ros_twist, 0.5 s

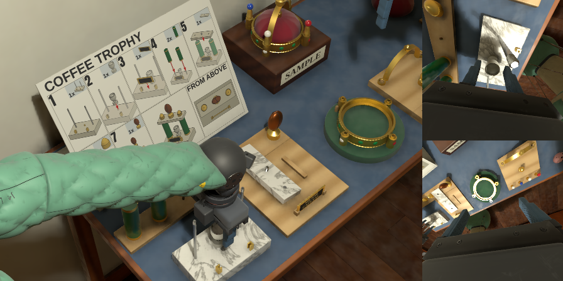R 743 -494 1096, 0 0 -100, 0 -100 0, 110. L 590 -8 862, 0 0 -100, -97 -23 0, 50. Camera 17 292 1935, 56 -28 -78, -44 -90 0

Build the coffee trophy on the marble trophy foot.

right_twist: {linear: {x: 0.000, y: 0.000, z: 0.000}, angular: {x: 0.00, y: 0.00, z: 0.00}}
right_gripper: {position: 0.110}
left_twist: {linear: {x: 0.001, y: -0.008, z: 0.117}, angular: {x: 0.00, y: 0.00, z: 0.00}}
left_gripper: {position: 0.022}
